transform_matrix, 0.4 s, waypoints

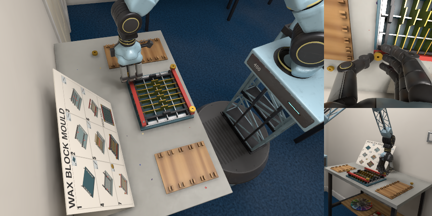R 611 -319 872, 0 0 -100, 10 99 0, 21, tips 0 -23 175, 30 16 176, 0 21 178, -30 15 176. Camera 836 243 1610, -32 -40 -86, -88 46 11
matrix: -0.995 0.104 0.000 0.611 0.104 0.995 -0.002 -0.319 0.000 -0.002 -1.000 0.872; gripper: 0.021; thumb: 0.000 -0.023 0.175; index: 0.030 0.016 0.176; middle: 0.000 0.021 0.178; ring: -0.030 0.015 0.176

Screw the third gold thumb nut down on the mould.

matrix: -0.581 0.814 -0.001 0.610 0.814 0.581 -0.001 -0.317 -0.001 -0.002 -1.000 0.872; gripper: 0.007; thumb: 0.000 -0.013 0.172; index: 0.030 0.015 0.176; middle: 0.000 0.016 0.176
